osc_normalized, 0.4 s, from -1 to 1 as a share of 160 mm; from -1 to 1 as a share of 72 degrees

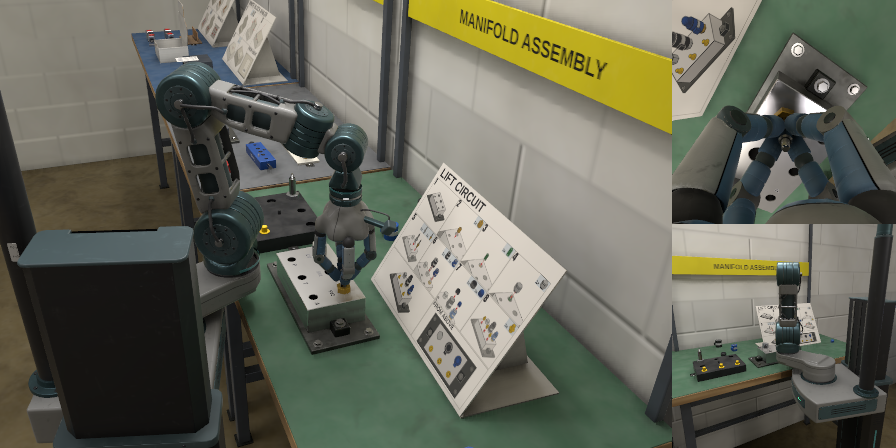R 111 -347 1008, 0 0 -100, -6 100 0, 6, tips 0 -12 156, 14 0 157, 0 13 157, -11 0 157. Base. Camera -922 -248 1701, 87 -7 -49, -8 -100 1

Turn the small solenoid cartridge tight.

[-0.002, -0.001, -0.002, 0.000, 0.000, -0.054, 1.00, 0.000, -0.084, 0.061, 0.136, 0.000, 0.111, 0.000, 0.133, 0.114, -0.130, 0.000, 0.118, 0.000, 0.000, 0.000]
